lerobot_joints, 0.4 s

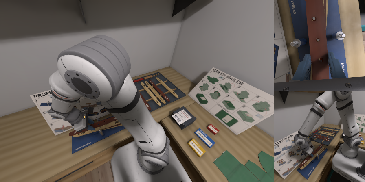R joints -50 18 121 -11 53 149, 338 277 98, 0 -24 -97, -100 3 -1, 33. Torso joints 427. Base. Camera -2 117 660, 64 -28 -71, -40 -92 0
{"j1.pos": -50.0, "j2.pos": 17.8, "j3.pos": 120.6, "j4.pos": -11.2, "j5.pos": 53.0, "j6.pos": 149.3, "grip.pos": 30, "t1.pos": 427.0, "forward.pos": 0.0, "left.pos": 0.0, "turn_left.pos": 0.0}

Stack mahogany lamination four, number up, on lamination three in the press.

{"j1.pos": -50.0, "j2.pos": 18.9, "j3.pos": 121.0, "j4.pos": -11.4, "j5.pos": 51.4, "j6.pos": 149.7, "grip.pos": 0, "t1.pos": 427.0, "forward.pos": 0.2, "left.pos": 0.0, "turn_left.pos": 0.0}
